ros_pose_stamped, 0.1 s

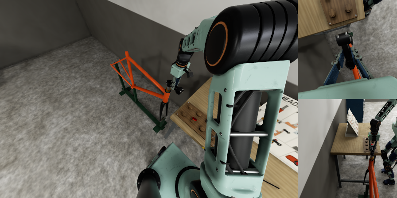R 408 390 143, 0 -2 -100, -100 1 0, 26. Base. Camera -33 186 684, 36 39 -85, 73 -68 0
pose: {position: {x: 0.4076, y: 0.3900, z: 0.1427}, orientation: {x: 0.704, y: -0.711, z: 0.005, w: 0.008}}
gripper: {position: 0.0259}
base: {forward: 0.0000, left: 0.0000, turn_left: 0.000}

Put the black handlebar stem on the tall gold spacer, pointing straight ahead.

pose: {position: {x: 0.4076, y: 0.3900, z: 0.1387}, orientation: {x: 0.703, y: -0.711, z: 0.005, w: 0.007}}
gripper: {position: 0.0171}
base: {forward: -0.0001, left: -0.0002, turn_left: 0.000}
